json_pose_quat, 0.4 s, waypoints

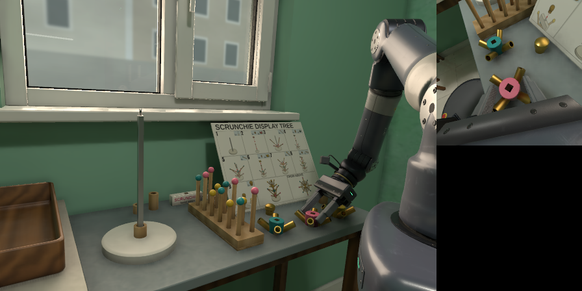R 308 -331 33, 47 53 -71, 75 -66 0, 58. Camera 178 499 357, 47 -87 -17, -87 -48 5
{"arm": {"position": [0.308, -0.331, 0.033], "rotation": [0.156, -0.842, -0.379, -0.350], "gripper": 0.058}}

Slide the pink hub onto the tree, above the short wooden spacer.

{"arm": {"position": [0.308, -0.330, 0.033], "gripper": 0.033}}
